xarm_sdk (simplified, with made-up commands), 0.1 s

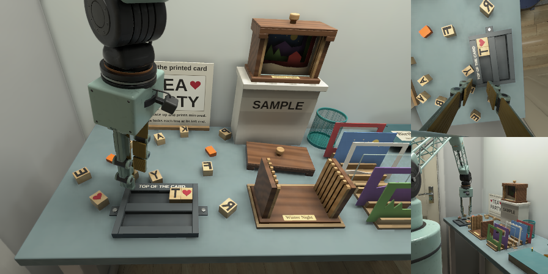R 751 -584 73, 11 -5 -99, 30 95 -1, 46. Camera 618 -189 471, -6 -80 -60, -100 4 5
arm.set_servo_cartesian([751.5, -583.9, 72.9, -179.2, 7.0, 162.7])
arm.set_gripper_position(223)

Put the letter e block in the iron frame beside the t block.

arm.set_servo_cartesian([812.0, -602.0, 72.9, -179.1, 8.0, 151.7])
arm.set_gripper_position(224)
